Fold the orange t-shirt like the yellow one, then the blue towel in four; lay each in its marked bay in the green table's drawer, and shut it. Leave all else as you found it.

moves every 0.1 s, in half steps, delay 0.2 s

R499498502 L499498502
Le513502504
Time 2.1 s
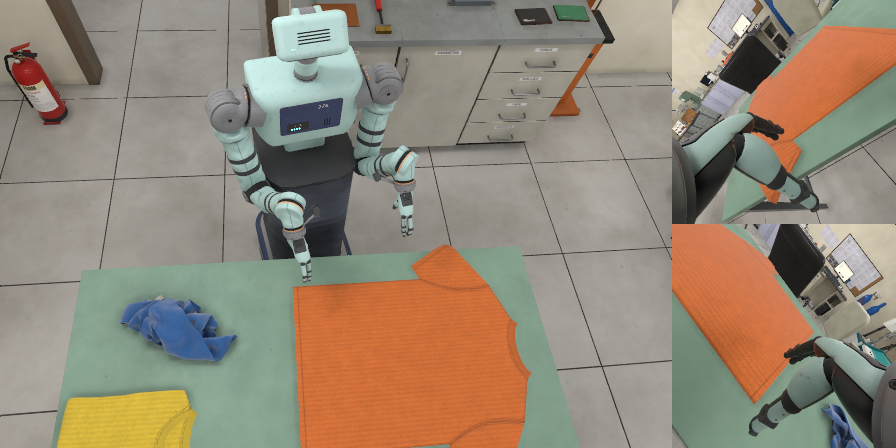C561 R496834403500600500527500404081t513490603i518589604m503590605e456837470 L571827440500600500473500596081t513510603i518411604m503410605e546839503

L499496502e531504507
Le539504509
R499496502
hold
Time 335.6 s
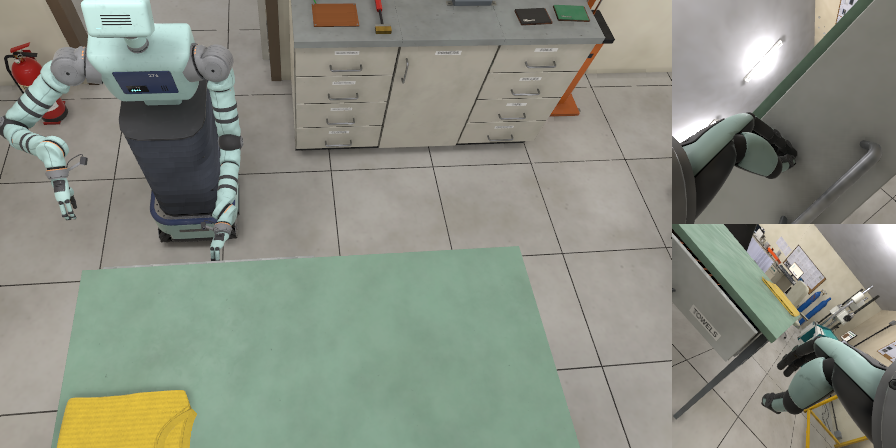C561 R307854455505597475519474405037t513515605i518564606m503564606e243841530 L420891425500562421499579562000t511464603i518458605m503459604e423871546

L501498484
L501498484
L501498484
L501496486
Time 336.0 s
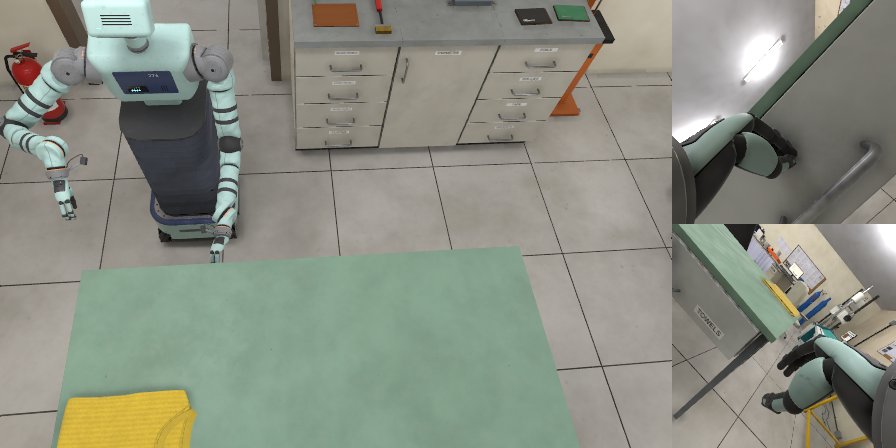C561 R307854455505597475519474405037t513515605i518564606m503564606e243841530 L421892422500561421499579561000t511464603i518458605m503459604e424869542

L501498488
L501498492
L501498494i500502499
hold
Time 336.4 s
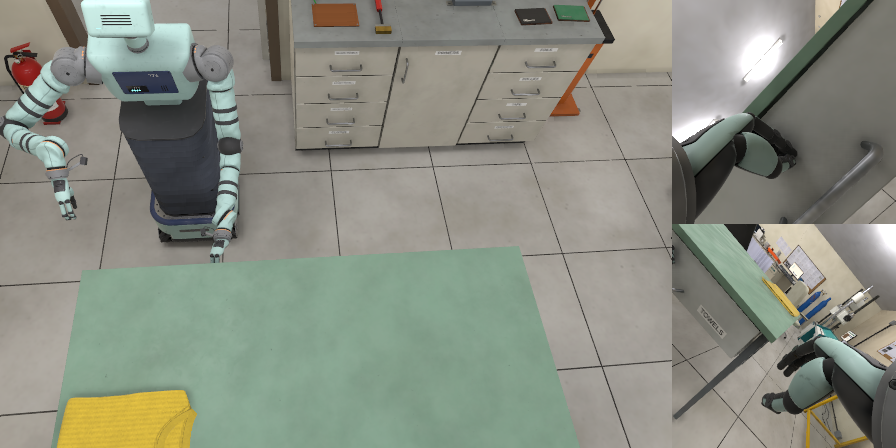C561 R307854455505597475519474405037t513515605i518564606m503564606e243841530 L421891419501561421499579561000t512464603i518458605m504460603e424868540

hold
hold
Rt500499500i500501500m500501500 L499500506t501498499i500501500m499495502
Rt500498500i500502500m500502500 L498498518t501501499i500499500m499494502
Rt500497500i500503500m500503500 L500494526t500505501i500496501m499493502
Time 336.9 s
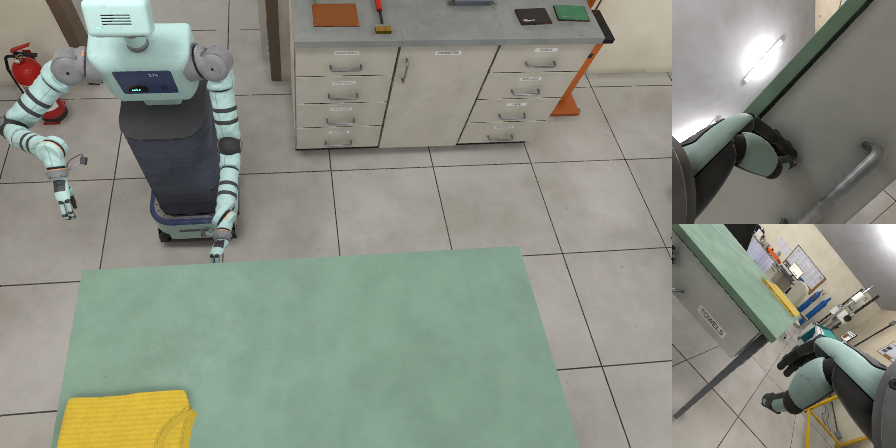C561 R307854455505597475519474405037t513515605i518564606m503564606e243841530 L421891419501561421499579561000t512465603i518458605m504461603e424868540

Rt500498500i500502500 L499492534t500508501i501494500m500494501
Rt500497500i500503500m500503500 L499490538t501509501i501492500m500493500
Rt500498500i500502500 L499490540t501505501i500495500m500496500
Rt500495500i500505500m500504500 L498490542t501507500i499492500m500493500
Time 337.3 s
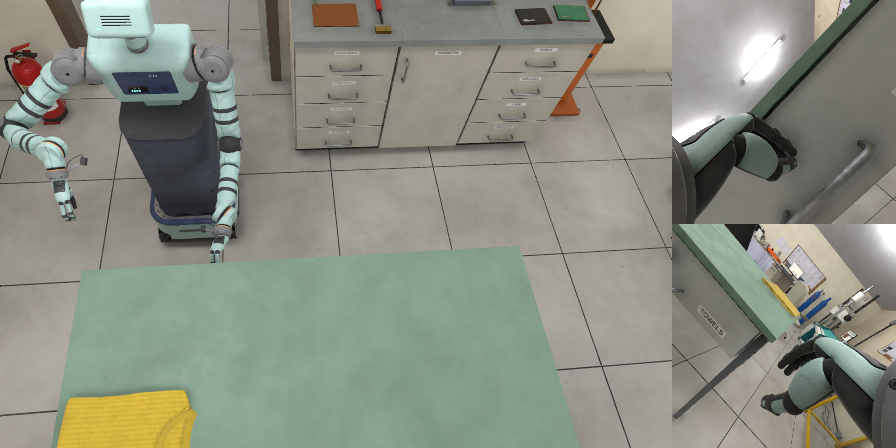C561 R307854455505597475519474405042t513512605i518566606m503566606e243841530 L421891425500562421500579562004t512470603i519454605m503452606e423872547

Rt500498500i500502500m500502500 L498490544t500504500i499495500m500496500
Rt500494500i500505500m500506500 L500490546500500500500t500508500i499491500m501491500
Rt500498500i500502500m500502500 L500490548t500503501i500496500m501497500
Rt500494500i500506500m500506500 L500490548500500500500t500507501i500493500m500493500
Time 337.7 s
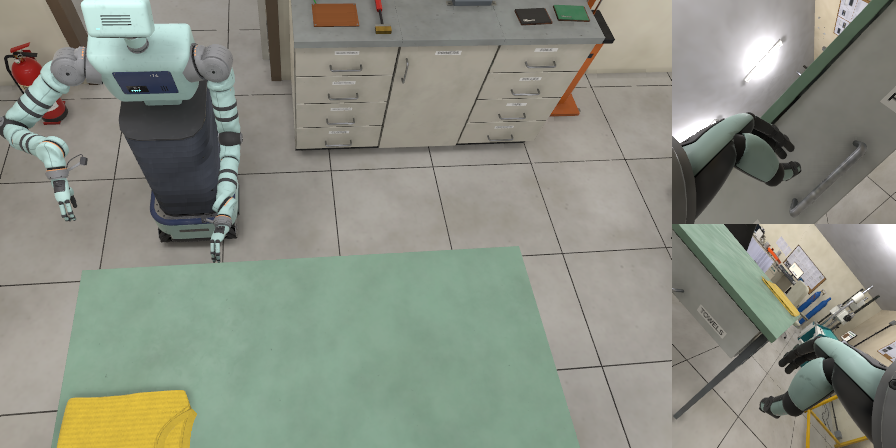C561 R307854455505597475519474405048t513509605i518570606m503570606e243841530 L420889435500562422500578562018t513476603i518446605m503446605e421875558

Rt500497500i500503500m500502500 L500488550t500503501i500497500m500497500
Rt500493500i500507500m500507500 L502488550t500507500i500492500m500492500
Rt500497500i500503500m500503500 L502488550502500500500t500501500i500498500m500498500
Rt500493500i500506500m500507500 L502488548t500506500i500494500m500494500
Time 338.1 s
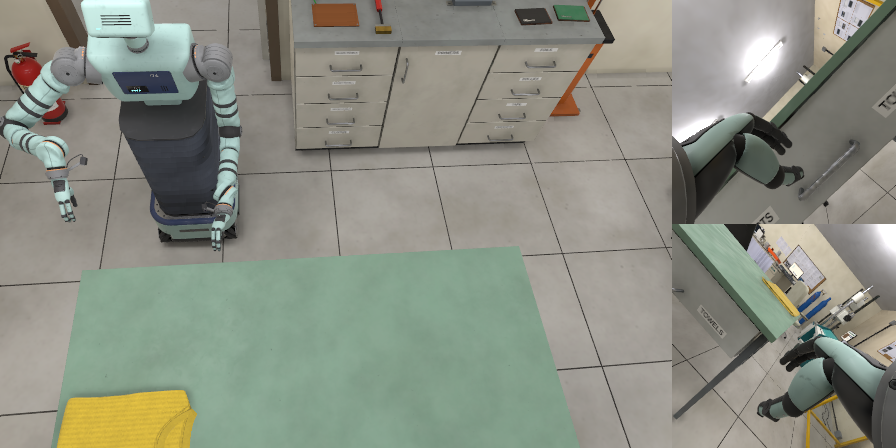C561 R307854455505597475519474405058t512504605i518575606m503575606e243841530 L420887446501562422500578562030t512482605i518440605m503439605e420877569

Rt500496500i500503500m500504500 L502488548t500502500i500499500m500499500
Rt500494500i500506500m500506500 L502488546t500507500i500493500m500493500
L502488542t500502500i500498500m500499500
Rt500495499i500504499m500505499 L503488540502500500500t501506500i500493500m500494500
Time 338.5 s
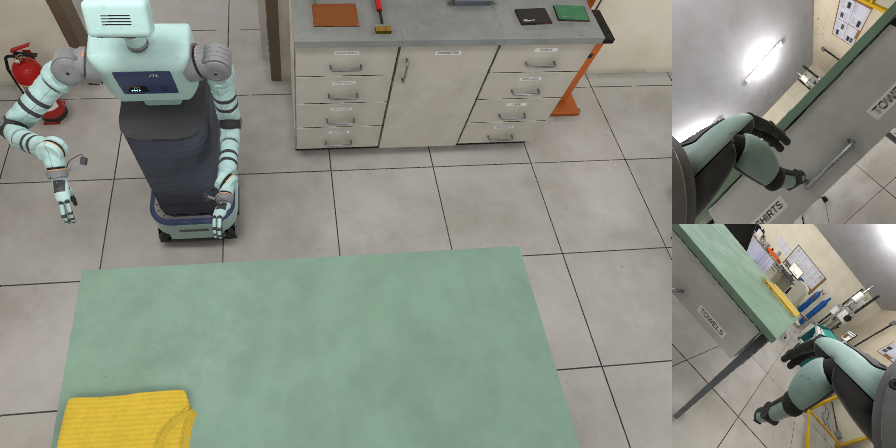C561 R307854455505597475519474405071t512497605i518581606m503581606e243841530 L420885456501563423500577563039t512487605i518435605m503435606e419877579

Ri500503499m500504499 L503490538t501502500i500499500m500499500
Rt500496499i500503499m500504499 L503490536t500507500i500493500m500493500
L503490532t500502500i500499500m500498500e498496528
Rt501497499i500502499m500503500 L504492528t500507500i500494500m500493500e496496524
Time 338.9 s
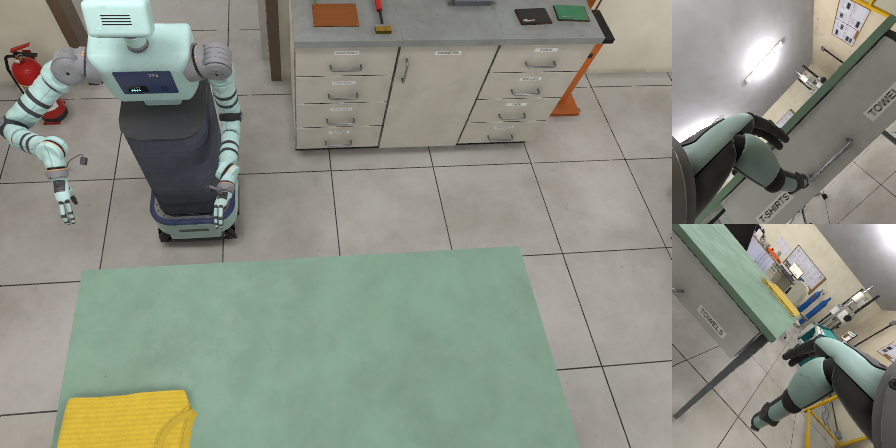C561 R307854455505597475519474405081t512492604i518586605m503586605e243841530 L421883465501564423499577564049t513491605i518430605m503430606e419877587

L502492524t500510500i500490500m500490500
L501494514t500515499i500485499m500485500
Lt500513499i499488499m500487500
Li499493499
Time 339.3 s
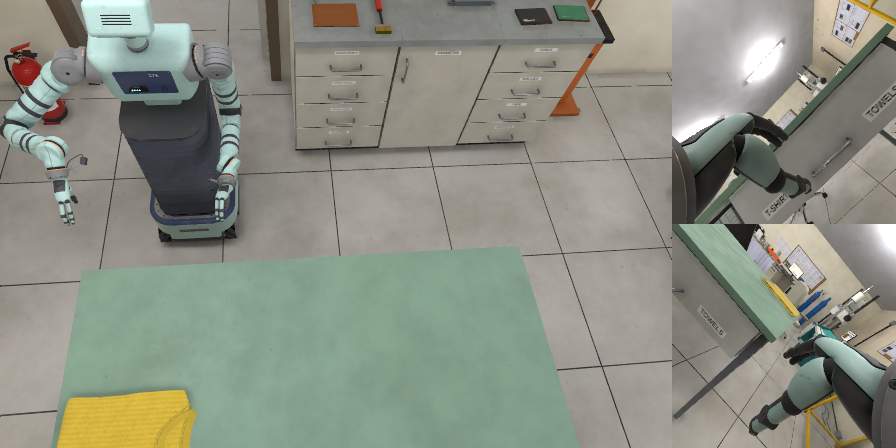C561 R307854455505597475519474405081t513490603i518588604m503590605e243841530 L421881471501564423500577564067t513500605i518421606m503421606e418876592

hold
hold
hold
hold
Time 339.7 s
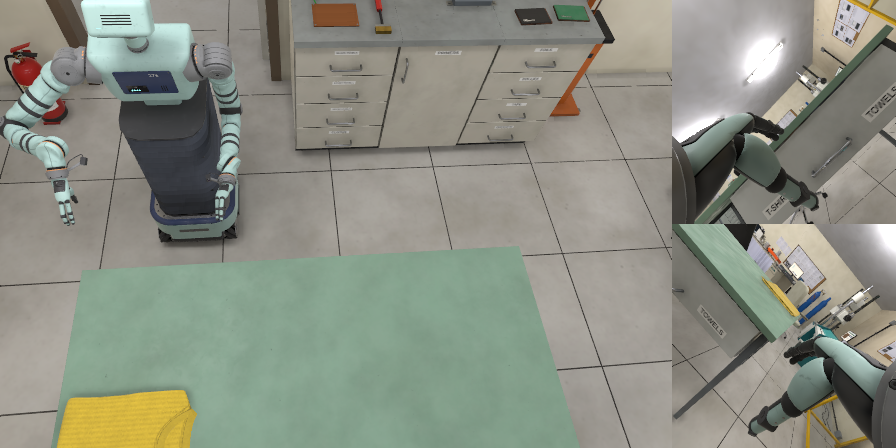C561 R307854455505597475519474405081t513489603i518589604m503590605e243841530 L421882471501564423499577564081t513510603i517412604m503411606e418876592

hold
hold
hold
hold
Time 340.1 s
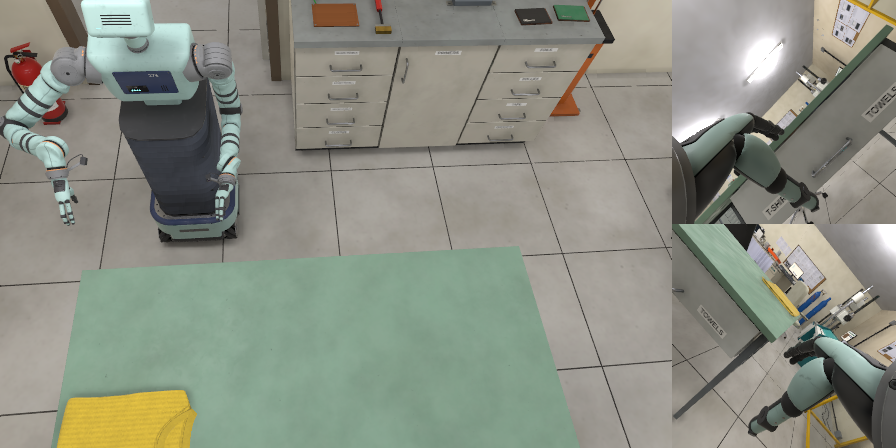C561 R307854455505597475519474405081t513489603i518589604m503590605e243841530 L421882471501564423499577564081t513510603i517412605m503411606e418876592

hold
hold
hold
hold
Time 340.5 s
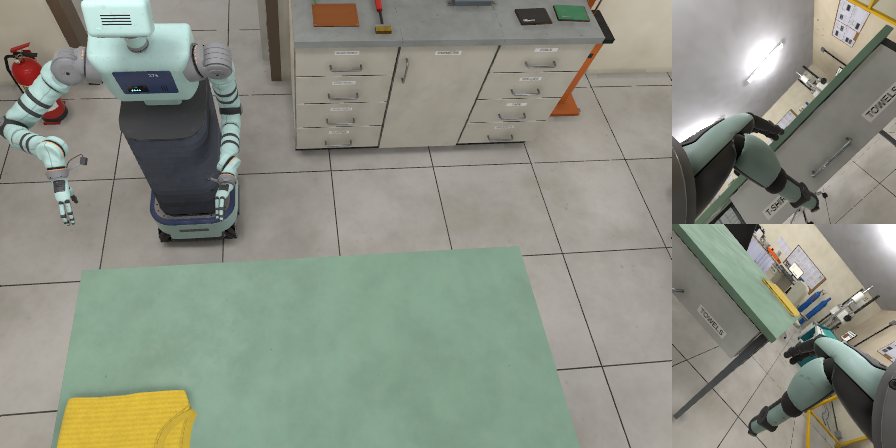C561 R307854455505597475519474405081t513489603i518589604m503590605e243841530 L421882471501564423499577564081t513510603i517412605m503411606e418876592

done
